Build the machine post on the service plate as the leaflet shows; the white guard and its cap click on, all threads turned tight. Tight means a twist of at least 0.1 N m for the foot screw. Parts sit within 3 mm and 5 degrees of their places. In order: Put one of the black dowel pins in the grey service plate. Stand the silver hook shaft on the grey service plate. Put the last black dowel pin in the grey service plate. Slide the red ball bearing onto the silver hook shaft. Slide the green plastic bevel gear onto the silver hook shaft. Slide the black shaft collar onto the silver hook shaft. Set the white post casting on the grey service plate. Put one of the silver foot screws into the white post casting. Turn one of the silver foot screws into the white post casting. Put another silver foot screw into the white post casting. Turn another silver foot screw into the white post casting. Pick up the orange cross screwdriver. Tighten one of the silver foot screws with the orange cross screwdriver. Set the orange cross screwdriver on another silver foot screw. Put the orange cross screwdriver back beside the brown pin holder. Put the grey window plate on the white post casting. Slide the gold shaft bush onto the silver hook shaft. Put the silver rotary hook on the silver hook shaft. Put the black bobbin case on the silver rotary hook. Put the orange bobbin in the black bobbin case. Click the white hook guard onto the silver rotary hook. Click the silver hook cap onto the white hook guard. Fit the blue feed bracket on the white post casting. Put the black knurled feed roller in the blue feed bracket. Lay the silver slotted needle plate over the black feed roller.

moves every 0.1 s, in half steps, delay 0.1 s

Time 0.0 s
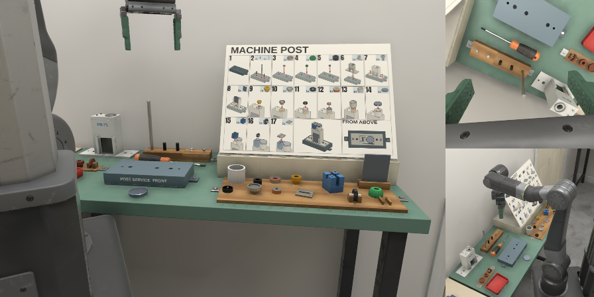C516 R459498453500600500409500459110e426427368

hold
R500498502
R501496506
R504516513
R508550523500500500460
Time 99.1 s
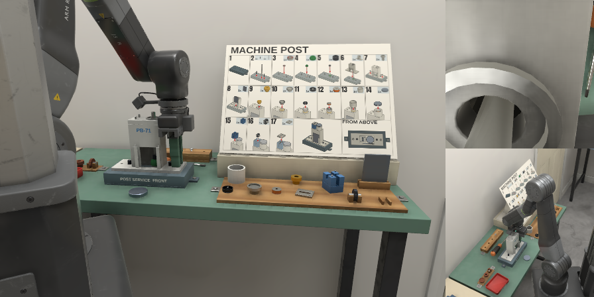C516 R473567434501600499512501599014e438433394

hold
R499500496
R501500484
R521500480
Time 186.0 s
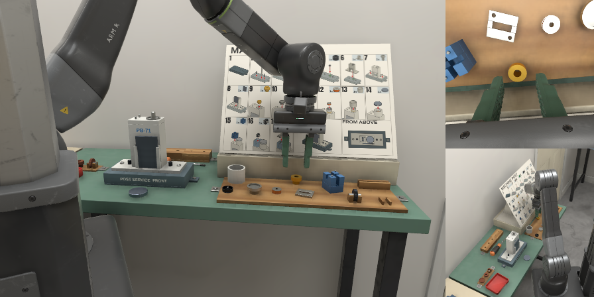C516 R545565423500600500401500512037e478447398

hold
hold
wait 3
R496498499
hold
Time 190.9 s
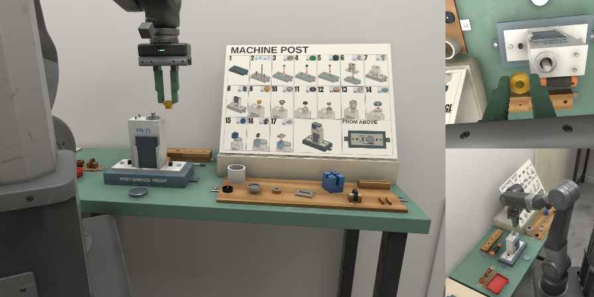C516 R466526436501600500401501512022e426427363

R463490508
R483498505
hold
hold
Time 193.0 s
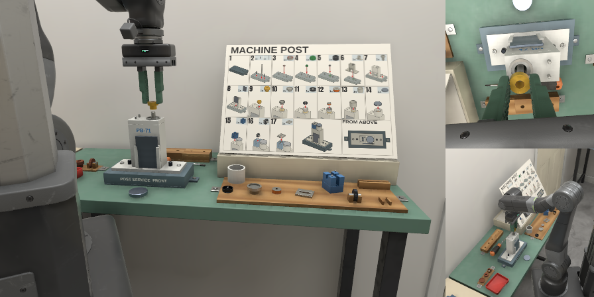C516 R461529435500600500401500512022e425427362

R498510500
R500512498
R500510498
R498510498
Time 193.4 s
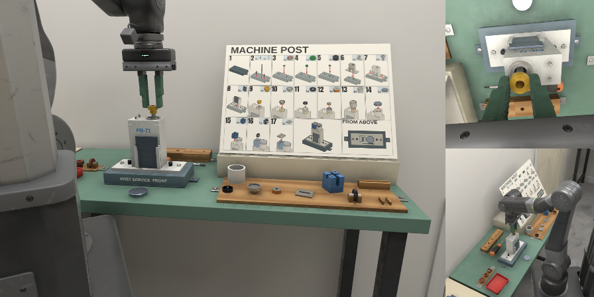C516 R461531435500600500401500512022e425427363

R498510500
R498510500
R500510500
R500510498
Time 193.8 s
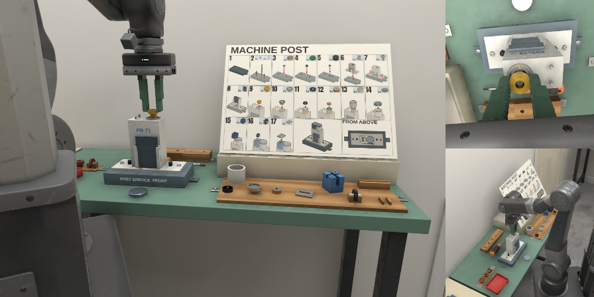C516 R460534435500600500401500512022e426427364

R498510498
R498512498
R498516498
R500498500
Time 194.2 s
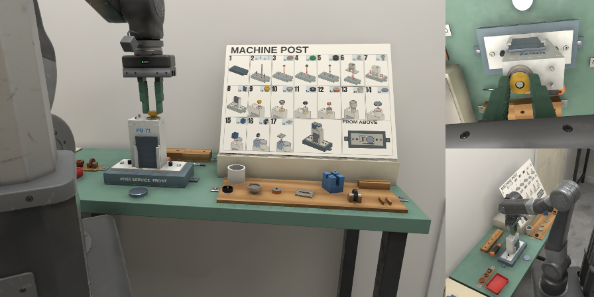C516 R460534435501600500401501512022e426427365

hold
R500498500
hold
hold
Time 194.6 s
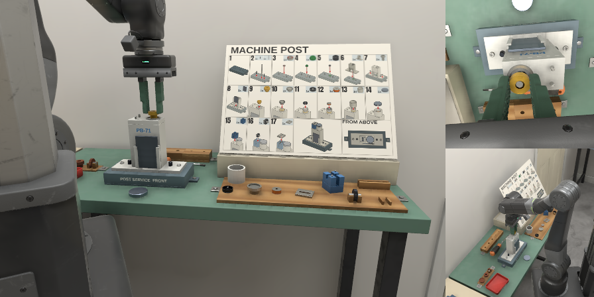C516 R461534435500600500401500512022e426427365

hold
R498496498
hold
hold
hold
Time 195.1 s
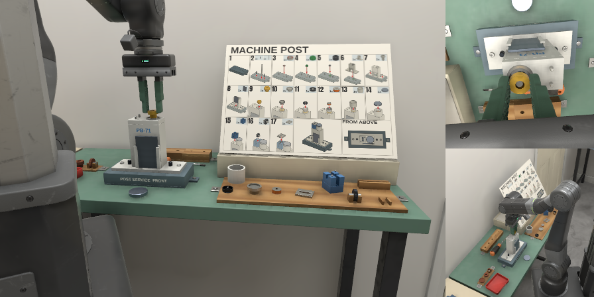C516 R460534435500600500401500512022e426427364

hold
R498504500
R498508500
R500510500
R500508500
R500508500
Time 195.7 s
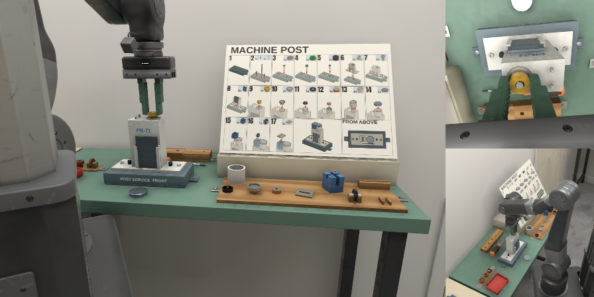C516 R460536435500600500401500512022e426427365

R500506500
hold
hold
hold
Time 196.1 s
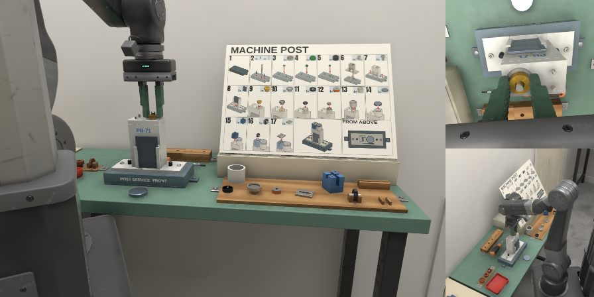C516 R460537435500600500401500512022e426427366

R500500498500500500511
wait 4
R498500500
hold
hold
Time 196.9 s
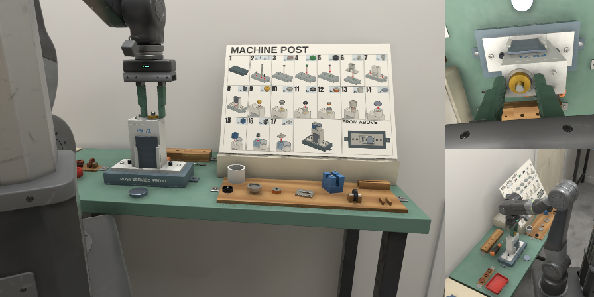C516 R460537435500600500401500512033e426427366

hold
R500480500
R502462498
R517450491
R536456484500500500511
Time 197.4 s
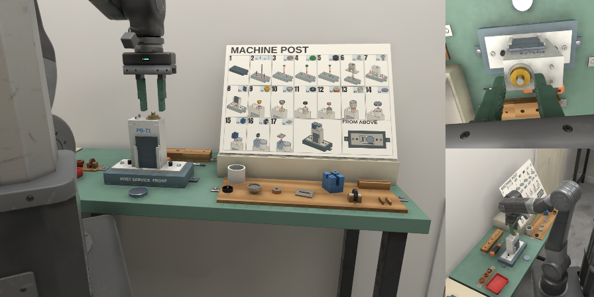C516 R462530435500600500401500512033e425427362

R561492476
R578532467
R585554463
R585558463
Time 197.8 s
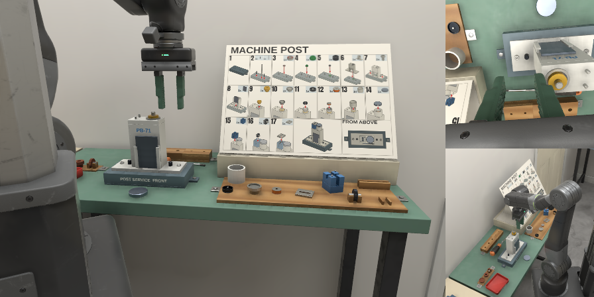C516 R477534428499600500401499512044e427427367

R585560463
R585560463
R585560465
R585558465
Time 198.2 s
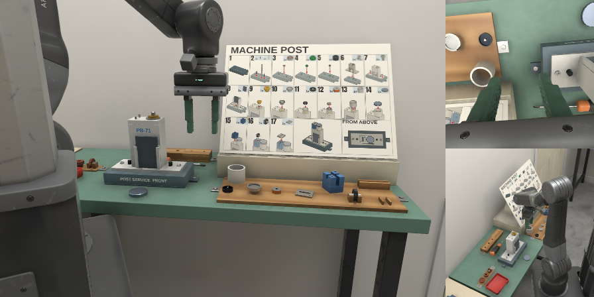C516 R495546421499600500401499512044e438429378

R585558463
R583558464
R576554467
R564550473
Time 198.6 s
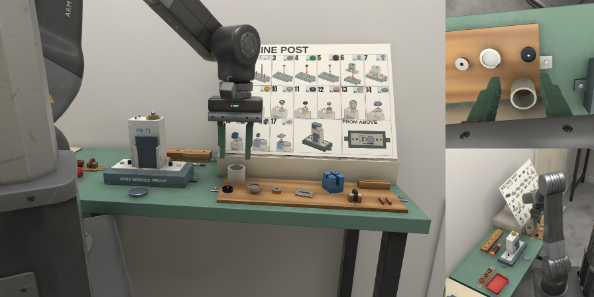C516 R513558413499600500401499512044e454434386

R543542480
R523532490
R507516495
hold
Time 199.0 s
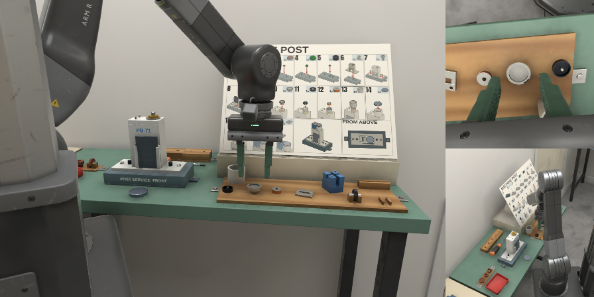C516 R519565410500600500401500512044e462437389

hold
hold
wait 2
R498510500
R498522500
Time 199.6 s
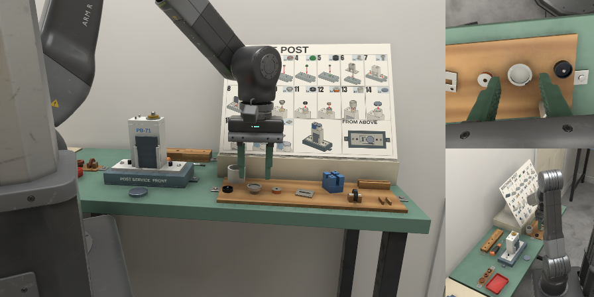C516 R519566410500600500401500512044e462437389

R498528500
R498526500
R498520500
R498514500
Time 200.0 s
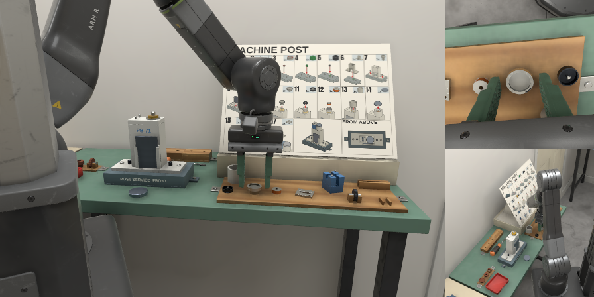C516 R519572410500600500401500512044e466439392

hold
hold
R498498500500500500478
hold
hold
